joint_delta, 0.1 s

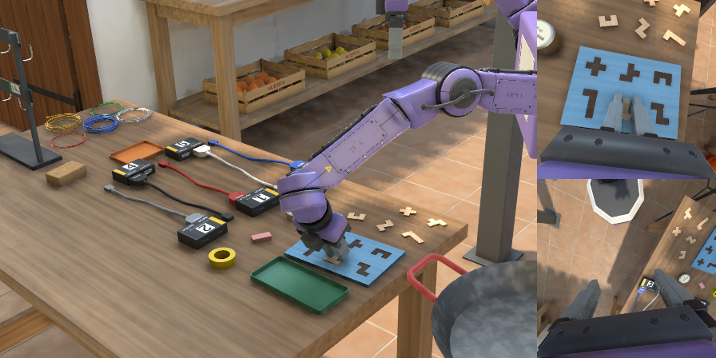R joints 144 9 67 83 109 110 -154, 424 19 308, 0 0 -100, 0 100 0, 94. L joints 112 24 -20 49 59 -110 58, 524 453 26, -26 -45 -85, -87 49 0, 19. Torso joints 628. Camera 407 1667 809, 18 -87 -45, -98 -17 -6

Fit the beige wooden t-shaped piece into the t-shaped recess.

R500500500501500500500500 L514500498504499491508507
